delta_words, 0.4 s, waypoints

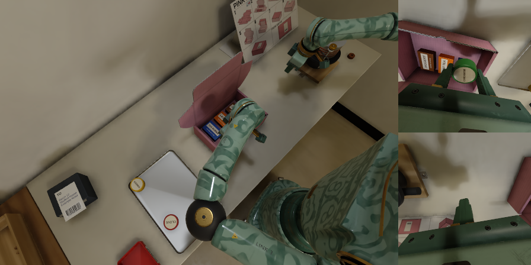R 353 694 573, -12 99 12, -60 2 -80, 0. L 89 709 294, -14 98 15, -74 -1 -67, 52. Base. Camera 827, -3 92 39, 100 3 0

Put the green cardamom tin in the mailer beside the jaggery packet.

R left 1 near 1 L right 80 down 10 away 70 tipaway 0 close 10 B500500500
